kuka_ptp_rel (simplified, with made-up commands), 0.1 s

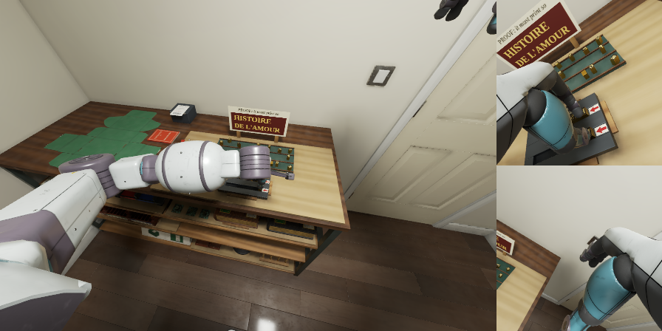R joints 113 56 -55 108 -102 105 -134, 630 -290 583, 0 0 -100, 100 0 0, 119, tips 21 -14 152, 30 130 154, 6 130 155. L joints 71 40 -76 126 27 -94 81, 577 52 76, 0 1 -100, -100 -7 -1, 10, tips 22 -37 153, 23 -80 155, 9 -54 86. Torso joints 531. Base. Head 12 47. Camera 152 16 627, 66 14 -74, 20 -98 0

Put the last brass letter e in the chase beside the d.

L: PTP_REL {A1 1.76, A2 1.56, A3 -0.16, A4 -2.76, A5 3.56, A6 6.97, A7 -7.06}
L: GRIP(9.5)
L: SET_middle({middle_x 0.0, middle_y 3.0, middle_z 4.4})
